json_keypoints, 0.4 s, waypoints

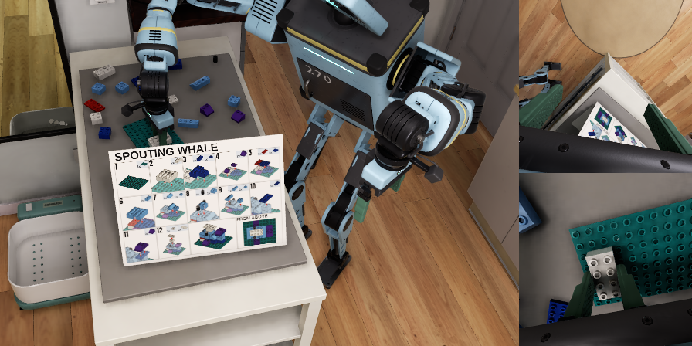R 533 -310 48, -1 0 -100, -31 -95 1, 30. L 583 395 381, 0 0 -100, 100 -10 0, 110. Base. Camera 1365 647 1296, -55 -39 -74, -63 78 6
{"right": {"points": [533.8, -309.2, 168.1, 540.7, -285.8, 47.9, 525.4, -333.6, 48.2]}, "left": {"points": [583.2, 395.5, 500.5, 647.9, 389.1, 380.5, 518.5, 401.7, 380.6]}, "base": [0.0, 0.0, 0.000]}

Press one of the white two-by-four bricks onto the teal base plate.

{"right": {"points": [534.2, -310.5, 163.7, 536.5, -301.6, 43.6, 530.3, -320.7, 43.8]}, "left": {"points": [583.5, 395.7, 499.9, 648.1, 389.2, 379.9, 518.7, 401.8, 380.0]}, "base": [0.1, 0.0, 0.000]}
